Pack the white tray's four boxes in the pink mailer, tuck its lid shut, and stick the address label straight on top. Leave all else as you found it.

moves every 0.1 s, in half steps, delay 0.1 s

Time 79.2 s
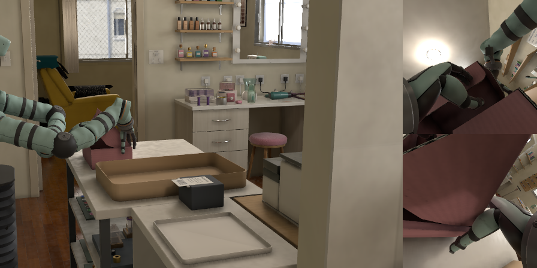C511 R428619784499600500523500597081t513489603i519587605m504590606e383597706 L395604784596529501471595489045t513491604i517430606m503435605e337597853

Ri500501500 L469452491482500544500m500495500e501498498
L482438494481500548500m500496500e504498493
Ri500501500 L489434498481500550500m500497500e506500482
L494434501481500550500e511502470
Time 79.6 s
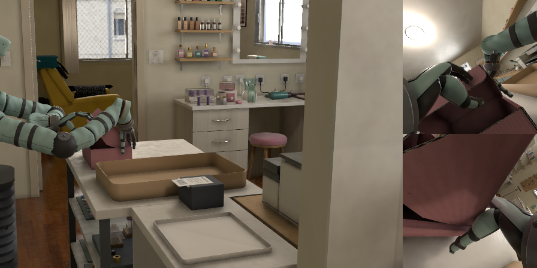C511 R428619784500600500523500597081t513489603i519589604m504590606e383597706 L389595782581558495443579478048t513491604i517430606m503430605e338598853

L505436505479498550500m500501500e518494463
Ri499499500 L518442508479498550500e522482462
L530458511481500548500m500502500
L537478516482500545500
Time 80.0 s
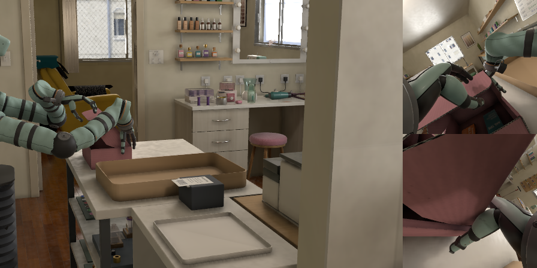C511 R428619784500600500522500597081t513489603i518589604m504590606e383597706 L390583782553583484418546467048t513491604i517430606m503429605e341597845

Ri500501500 L542492519485500539500
L542502521487500532500
L535504516490500525500
L523502511492500516500
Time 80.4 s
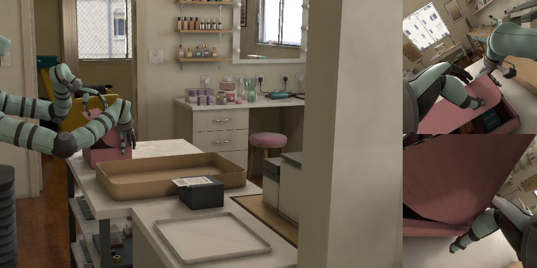C511 R428619784500600500522500597081t513489603i518589604m504590606e383597706 L399582786525593474408514464048t513491604i517430606m503430605e344591842

L510500506496500507500
L499498504
hold
hold
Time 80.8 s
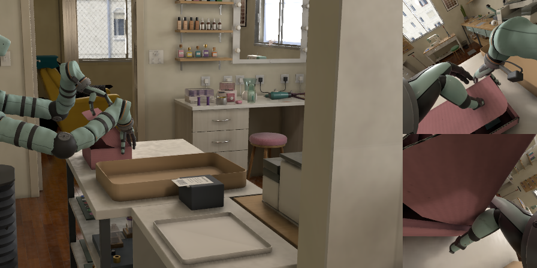C511 R428619784500600500522500597081t513489603i518589604m504590606e383597706 L402582787517594470407505464048t513491604i517430606m503430605e344589842

L495510503
L493524506500502500500
L492526508501502498500
L491522506504502493500t499500500
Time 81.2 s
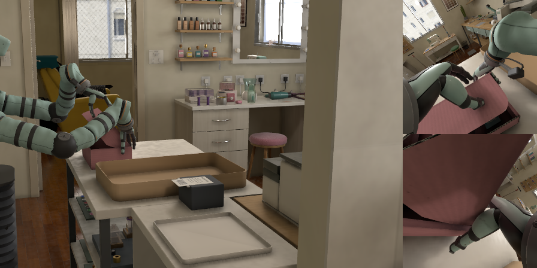C511 R428619784500600500522500597081t513489603i518589604m504590606e383597706 L402585788517594470407505464048t514491604i517430606m503430605e343592843

L490522500506502484500
L487524499509500477500t498500500
L487526497508500475500
L489528497507500478500
